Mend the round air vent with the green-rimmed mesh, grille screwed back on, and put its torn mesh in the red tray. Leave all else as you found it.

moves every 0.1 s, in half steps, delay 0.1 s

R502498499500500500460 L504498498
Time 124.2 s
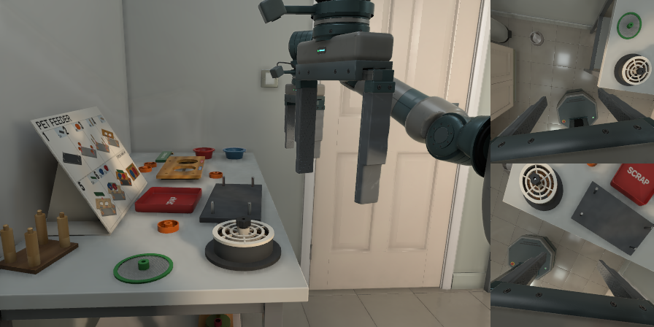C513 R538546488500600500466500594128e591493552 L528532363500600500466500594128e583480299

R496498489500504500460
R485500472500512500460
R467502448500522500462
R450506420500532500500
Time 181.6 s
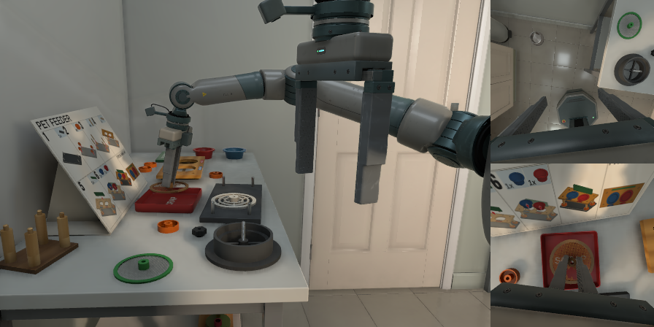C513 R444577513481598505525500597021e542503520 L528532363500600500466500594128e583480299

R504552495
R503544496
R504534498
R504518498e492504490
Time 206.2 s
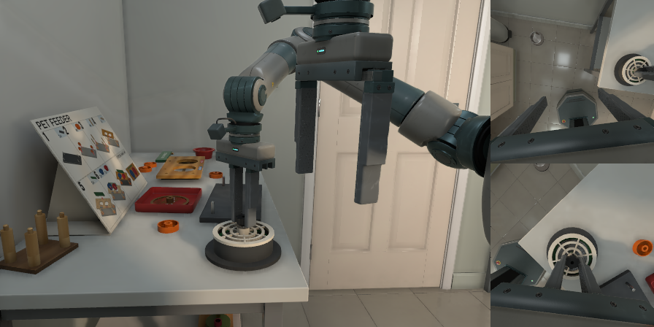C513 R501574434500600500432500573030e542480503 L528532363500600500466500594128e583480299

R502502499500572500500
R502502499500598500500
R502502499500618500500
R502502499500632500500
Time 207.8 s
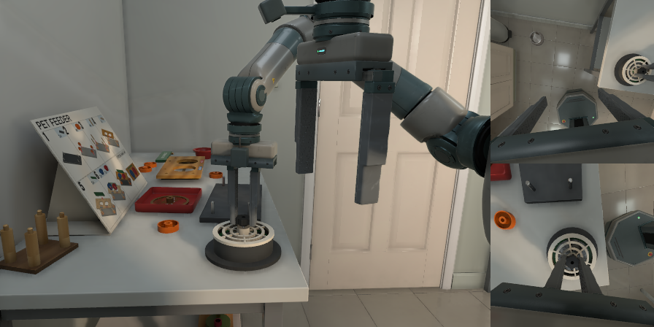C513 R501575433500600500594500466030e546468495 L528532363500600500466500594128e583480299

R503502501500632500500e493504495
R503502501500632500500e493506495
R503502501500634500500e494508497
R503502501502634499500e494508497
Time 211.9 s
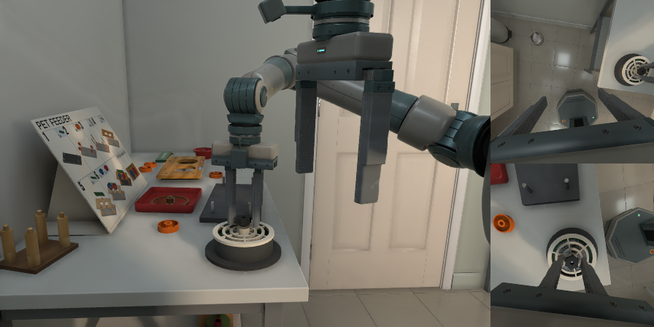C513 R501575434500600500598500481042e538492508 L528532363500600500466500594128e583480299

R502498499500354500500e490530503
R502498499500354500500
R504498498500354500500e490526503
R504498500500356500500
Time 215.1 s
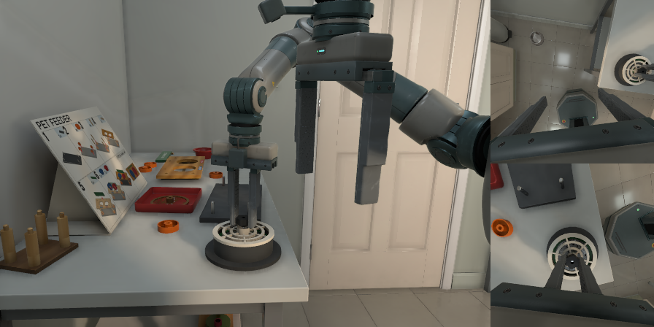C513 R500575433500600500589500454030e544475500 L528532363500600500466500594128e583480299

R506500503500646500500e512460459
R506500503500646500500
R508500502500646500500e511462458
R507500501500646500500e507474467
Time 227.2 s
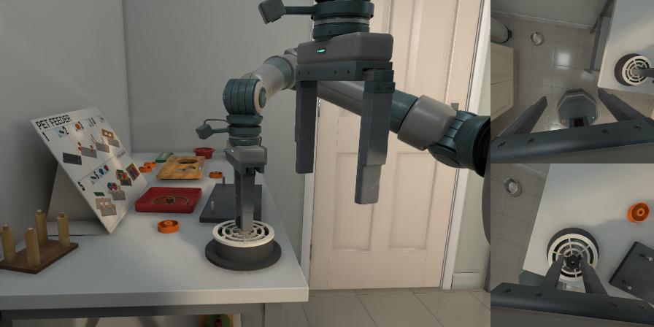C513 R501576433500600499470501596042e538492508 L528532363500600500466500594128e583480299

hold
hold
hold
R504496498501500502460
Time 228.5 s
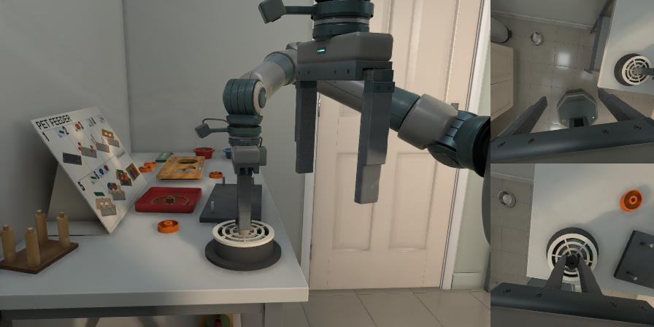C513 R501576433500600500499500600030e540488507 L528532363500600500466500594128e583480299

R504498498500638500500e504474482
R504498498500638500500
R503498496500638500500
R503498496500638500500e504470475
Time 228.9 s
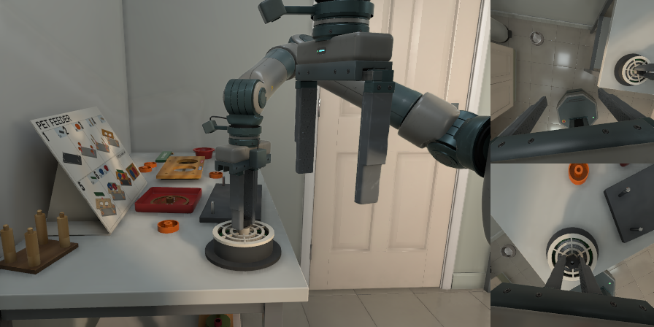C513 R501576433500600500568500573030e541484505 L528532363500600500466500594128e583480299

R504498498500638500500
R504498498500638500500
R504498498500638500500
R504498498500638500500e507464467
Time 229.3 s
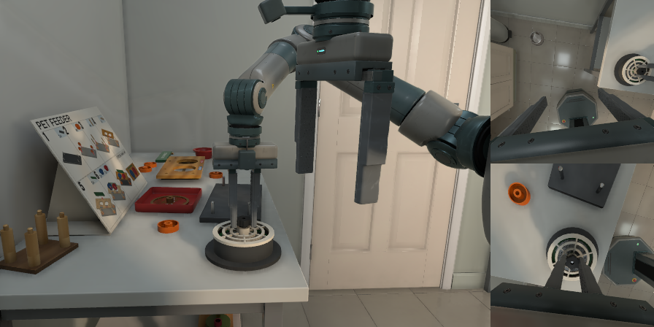C513 R501576433500600500600500504030e543478501 L528532363500600500466500594128e583480299

R504498498500636500500
R504498498500634500500
R504498498500632500500e503480473
R504498498500632500500e500490479
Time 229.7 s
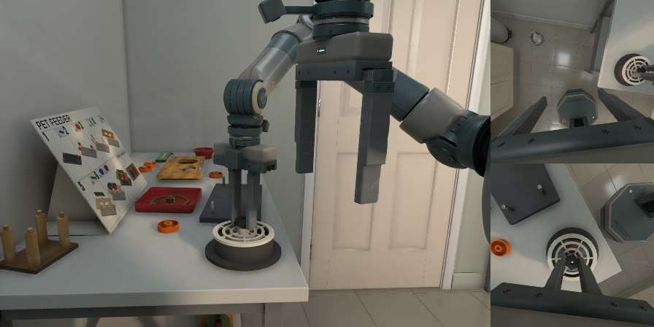C513 R501576433500600500574500433030e545471496 L528532363500600500466500594128e583480299

R504498498500632500500e495502491
R504498498500632500500e495502491
R504498498500630500500e494504494
R504498498500630500500e493506495
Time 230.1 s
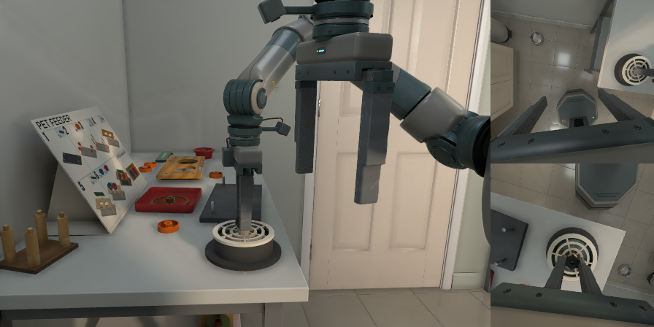C513 R501576433500600500509500400030e546469495 L528532363500600500466500594128e583480299

R504498498500630500500e495502491
R504498498500632500500e494506497
R504498498500632500500e495500491
R504498498500630500500e494506497
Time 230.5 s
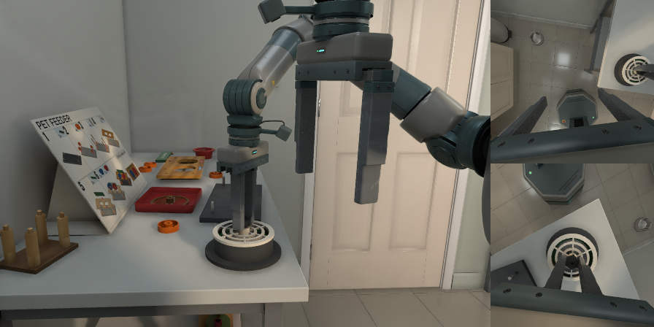C513 R501576433500600500439500420030e546469494 L528532363500600500466500594128e583480299

R504498498500630500500e498496488
R503498496500626500500e494506497
R503498496500618500500e491516505
R504498498500586500500
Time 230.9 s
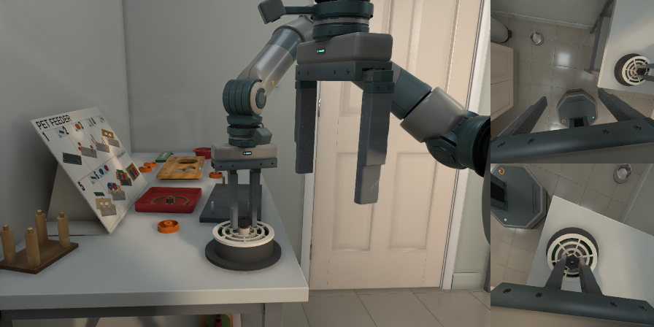C513 R501576433500600500402500482030e546468494 L528532363500600500466500594128e583480299

hold
R504498498500518500500
hold
hold
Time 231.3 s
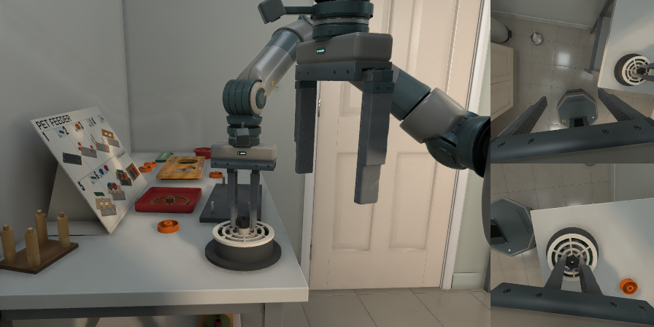C513 R501576433500600500402500519030e545470495 L528532363500600500466500594128e583480299

R503498496500500500500
R503498496500496500512
R503498496500490500500
R504498498500474500500
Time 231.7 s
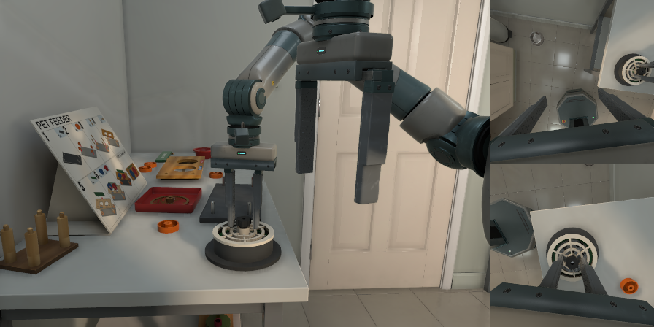C513 R501576433500600500402500519042e545470495 L528532363500600500466500594128e583480299

R503498501500450500500e488524516
R503498501500424500500
R503498501500396500500
R502498499500378500500e481542524
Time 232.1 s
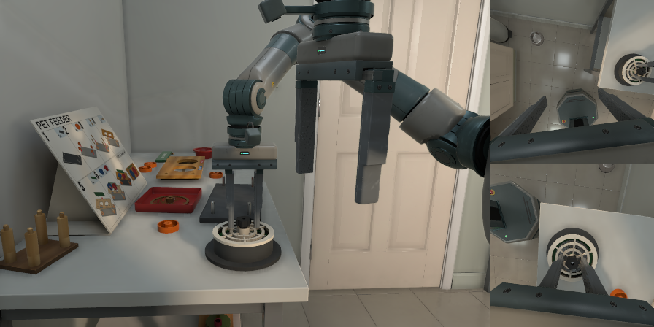C513 R501576433500600500401500490042e544472497 L528532363500600500466500594128e583480299

R502498499500366500500
R502498499500362500500
R502498499500362500500e486542519
R502496499500362500500
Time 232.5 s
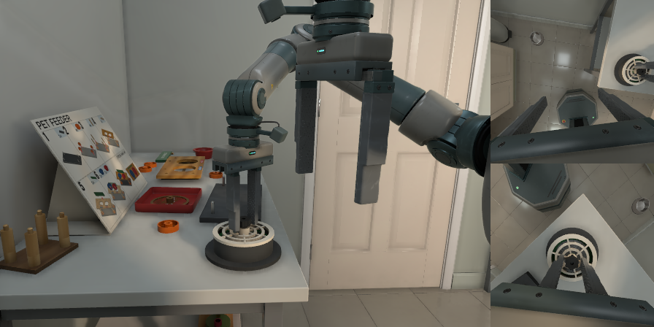C513 R501576433500600500434501425042e542478501 L528532363500600500466500594128e583480299

R502496499500362500500
R502496499500360500500e488536516
R504498498500360500500
R504498500500360500500
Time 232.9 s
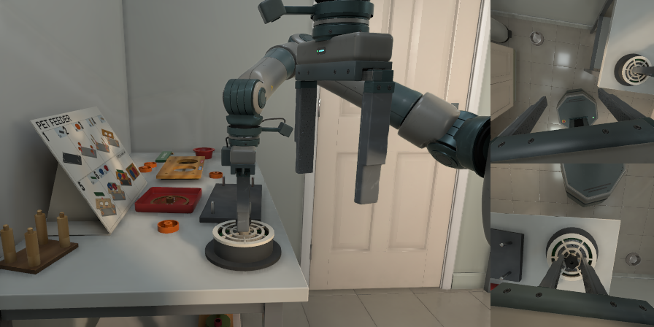C513 R501576433500600501507501400042e541484504 L528532363500600500466500594128e583480299

R502498499500360500500e488532511
R502498499500362500500
R502498499499362498500
R502498499500362500500e490530508
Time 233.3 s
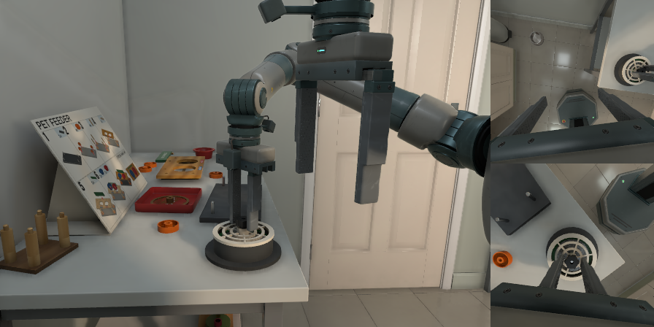C513 R501576433500600500576501434042e539489507 L528532363500600500466500594128e583480299

R502496499500360500500
R504496498500360500500
R503496501500360500500e497504499
R504496498500364500500e501490493
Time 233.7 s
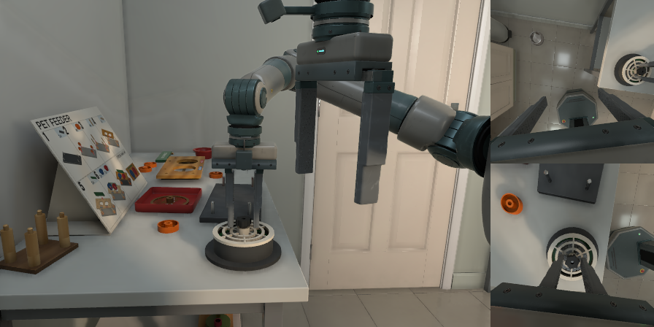C513 R501576433500600500600500507042e538493508 L528532363500600500466500594128e583480299

R502498499500372500500e501484490
R504498498500394500500
R502498499500432500500
hold
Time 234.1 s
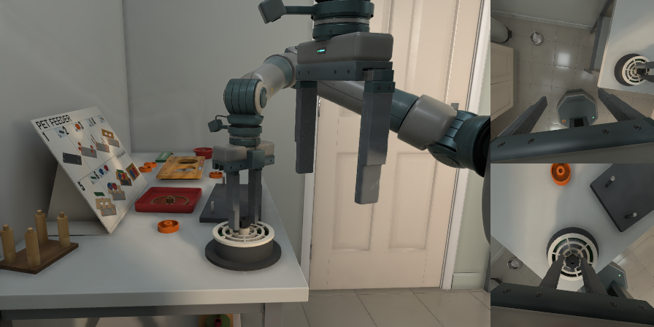C513 R501576433500600500572500569042e539491508 L528532363500600500466500594128e583480299

hold
hold
hold
R504496498500500500460
R504496498500500500460
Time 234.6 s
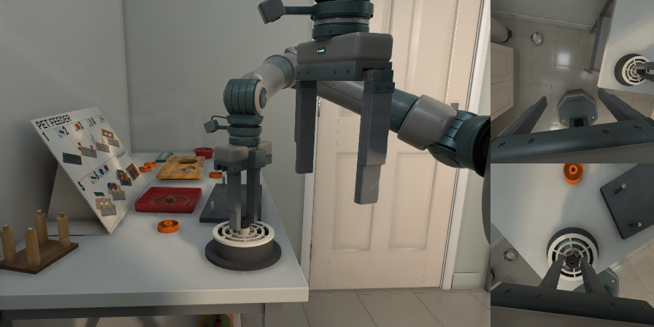C513 R501576433500600500566500575042e539491508 L528532363500600500466500594128e583480299

R502496499500500500464
R502496499
R502496499500502500500
R502498499500524500500
R502498499500554500500
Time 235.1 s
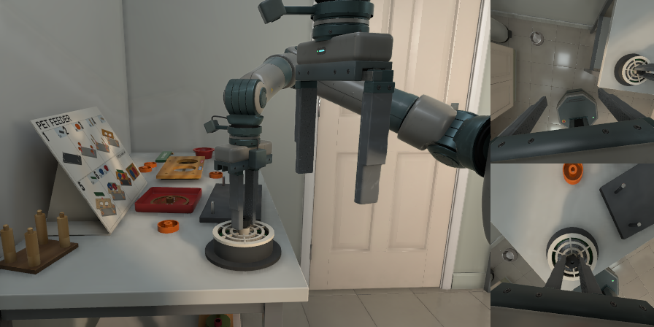C513 R501576433500600500566500575030e539491508 L528532363500600500466500594128e583480299

R502500499500590500500e500486488
R502500499500616500500
R502500499500630500500e503478485
R502502499500636500500
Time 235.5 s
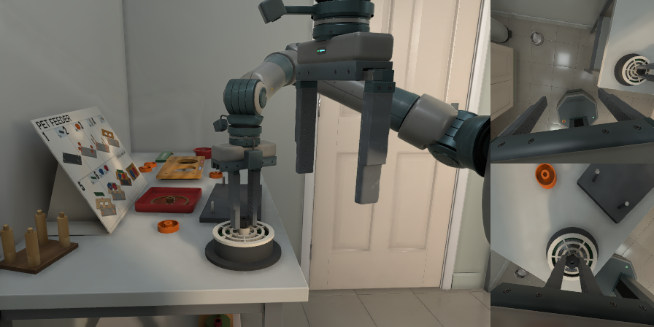C513 R501576433500600500591500543030e539489507 L528532363500600500466500594128e583480299

R502502499500638500500e502478483
R504502498500638500500
R504504498500638500500
R504504498500638500500e505474479
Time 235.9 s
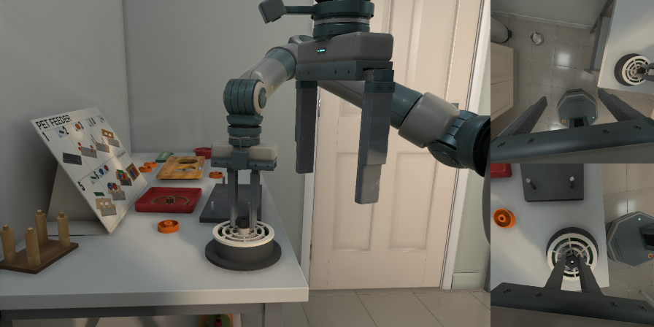C513 R500576433500600500594500467030e541484505 L528532363500600500466500594128e583480299

R504504498500638500500
R504506500500638500500
R504506498500638500500
R504506498500636500500e506470469
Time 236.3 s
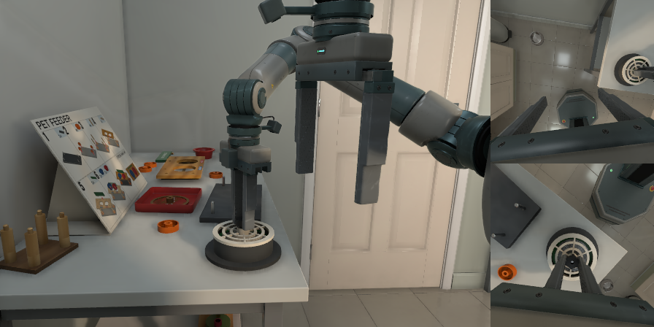C513 R500576433500600500544500410030e542479501 L528532363500600500466500594128e583480299

R504508498500626500500e499492485
R505508497500614500500e489520504
R505508497500594500500e487524509
R505508497500574500500e489516501 L502498499
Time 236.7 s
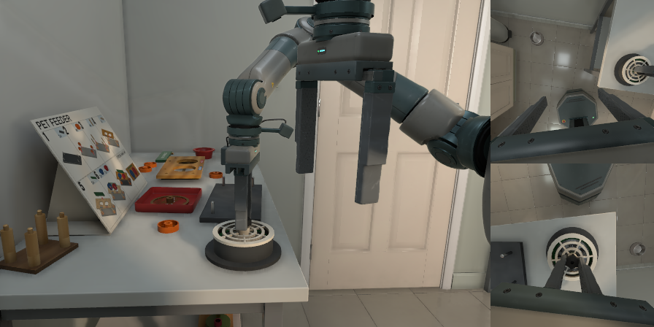C513 R500576434500600500473500404030e543475499 L528532363500600500466500594128e583480299

R505506497500548500500
R505506497500526500500
hold
hold
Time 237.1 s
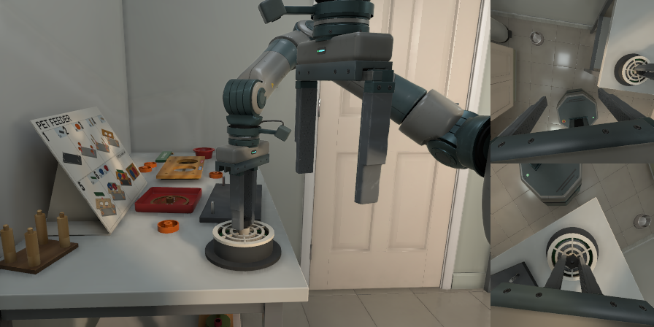C513 R500576434500600500442500418030e543476500 L528532363500600500466500594128e583480299

hold
R505506497500514500500
R505506497500532500500e495500491
R505506497500558500500e492510498
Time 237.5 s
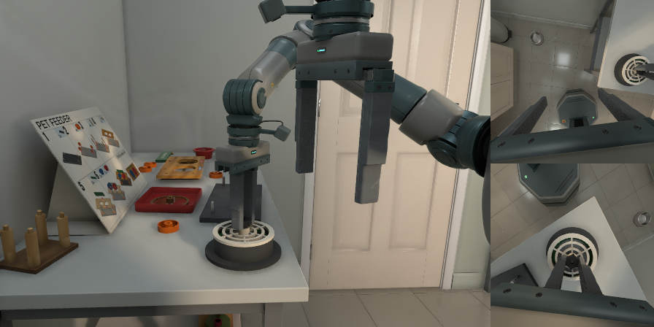C513 R500576434500600500440500420030e543476500 L528532363500600500466500594128e583480299

R505508497500574500500
R505508497500574500500e494506494
R504506495500562500500e493508495
R504506495500540500500
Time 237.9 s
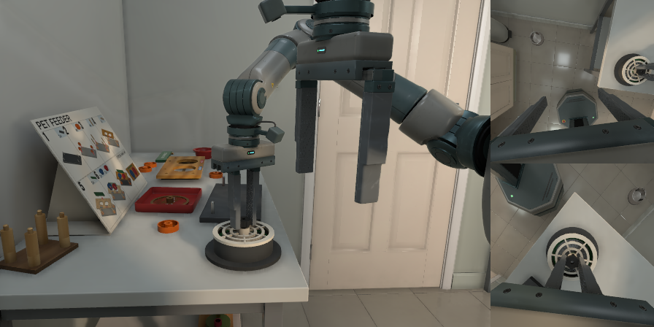C513 R500576434500600500416500446030e543475500 L528532363500600500466500594128e583480299

hold
hold
hold
hold
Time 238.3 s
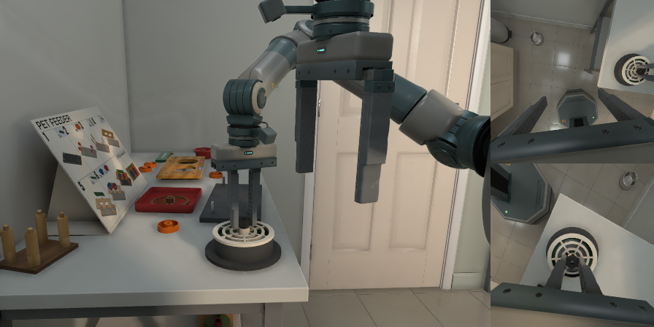C513 R500576434500600500407500462030e543476500 L528532363500600500466500594128e583480299

R504506495500514500500
R504506495500532500500
R504506495500558500500e499490485
R504508495500576500500
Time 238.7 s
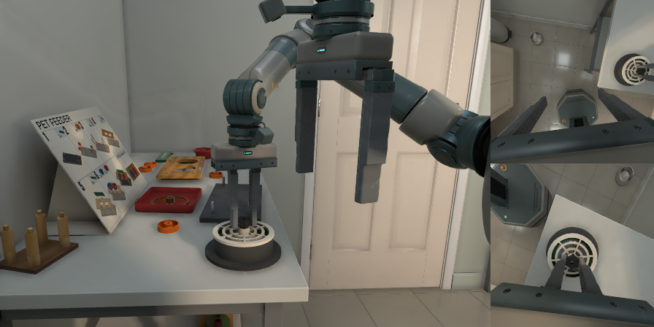C513 R500576434500600500404500472030e543475499 L528532363500600500466500594128e583480299

R503508496500576500500
R503506496500562500500
R503506496500540500500
hold
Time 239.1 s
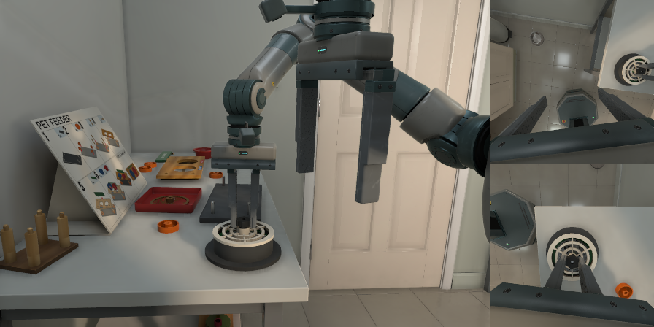C513 R501576434500600500401500512030e544472497 L528532363500600500466500594128e583480299

hold
hold
hold
R503506496500508500500
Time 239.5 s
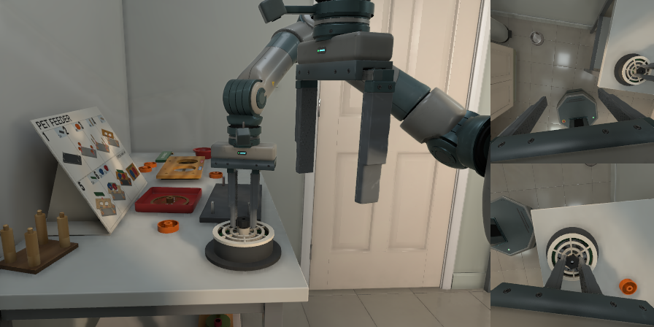C513 R501576434500600500402500518030e545471496 L528532363500600500466500594128e583480299

R503506496500516500500
R503506496500524500500e495502491
R503506496500526500500
R503506496500520500500
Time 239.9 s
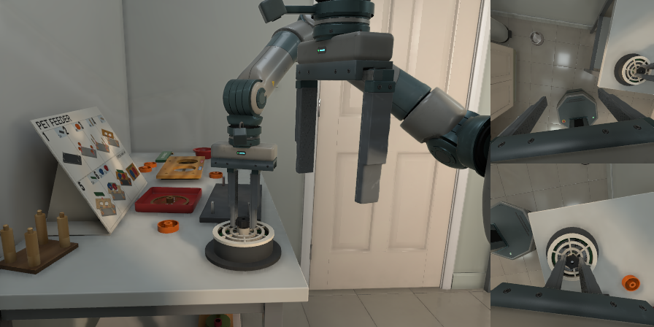C513 R501576434500600500403500526030e545470495 L528532363500600500466500594128e583480299

hold
hold
hold
hold
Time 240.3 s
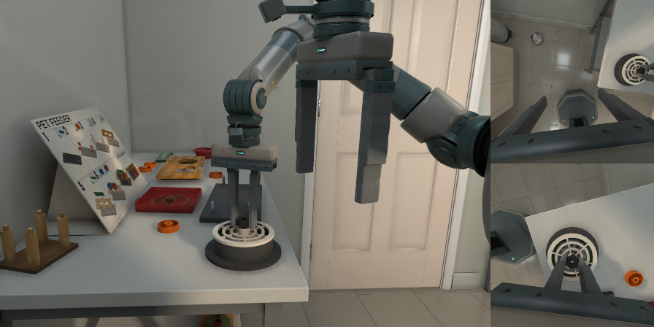C513 R501576434500600500405500533030e545470495 L528532363500600500466500594128e583480299

R503506496500494500512
R503506496500484500500
R503502496500464500500
R504496500500446500500
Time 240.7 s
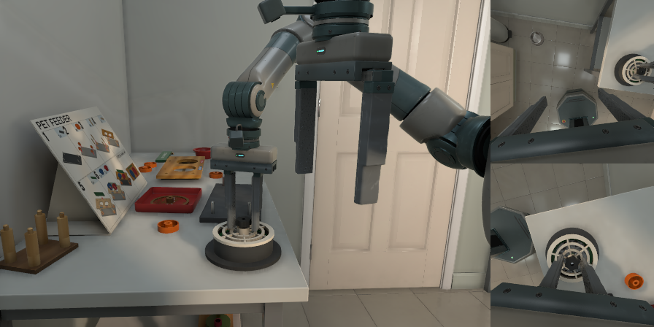C513 R500577433500600500404500528042e545470495 L528532363500600500466500594128e583480299

R504496500500422500500e486530521
R503496501500406500500
R502496499500394500500
R502496499500390500500
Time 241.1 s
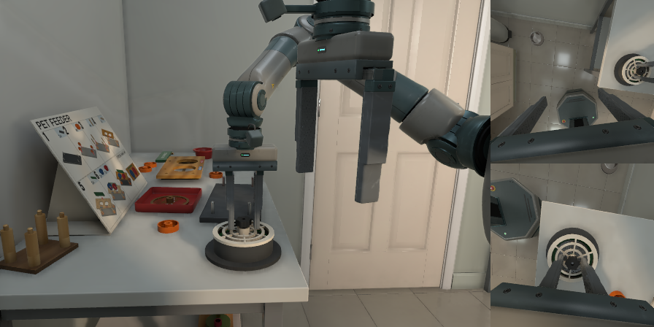C513 R501577433500600500401500485042e544474498 L528532363500600500466500594128e583480299

R502496499500388500500e487536518
R502494499500388500500
R503496501500390500500
R502496499500390500500e488532516
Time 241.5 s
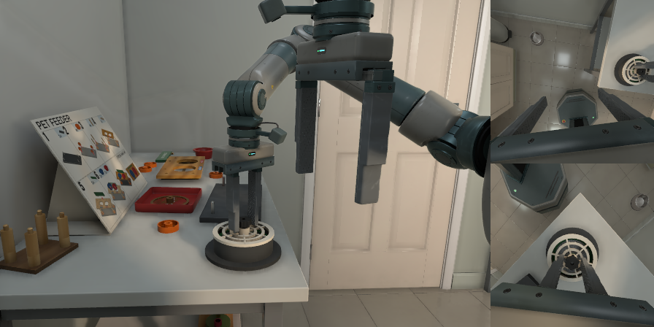C513 R501576433500600500429501430042e542479501 L528532363500600500466500594128e583480299

R503496501500390500500
R504496498500390500500
R502496499500396500500e490528510
R502496499500406500500
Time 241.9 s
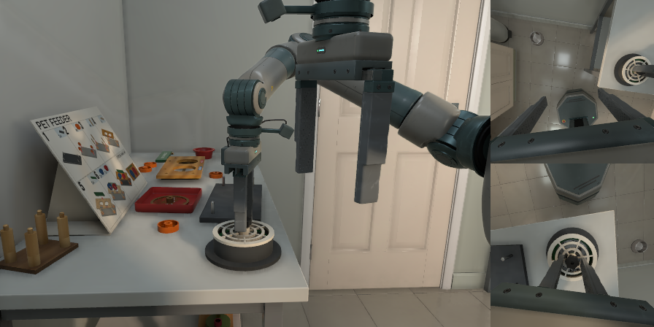C513 R501576433500600500483500401042e541483504 L528532363500600500466500594128e583480299

R502496499500436500500
R502496499
R504498500500488500500
hold
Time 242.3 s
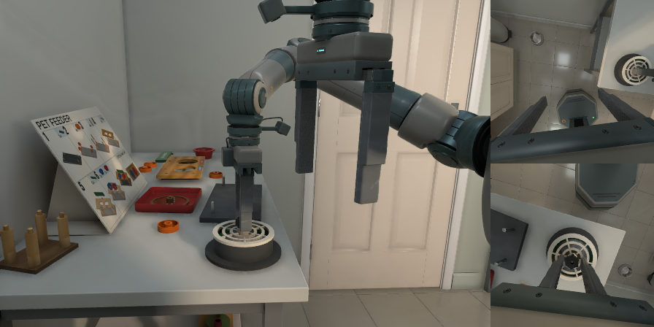C513 R501576433500600500519500402042e540486505 L528532363500600500466500594128e583480299

hold
R502498499
R502498499500500500460
R502498499500500500460
R502498499500500500460
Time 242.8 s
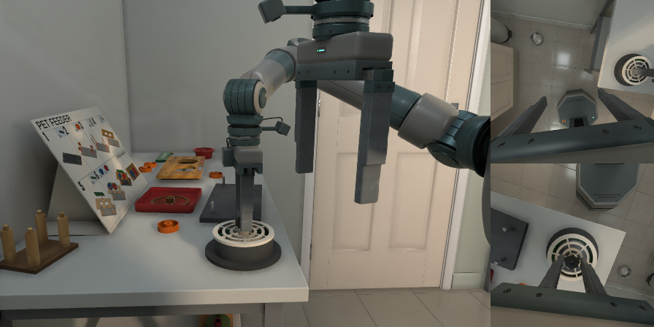C513 R501576433500600500519500402031e540486506 L528532363500600500466500594128e583480299

R502498499500500500490
R502500499500500500490
R502504499500500500490
R502506499500508500500
R502506499500524500500
R502508499500546500500
R502508499500572500500e500492491
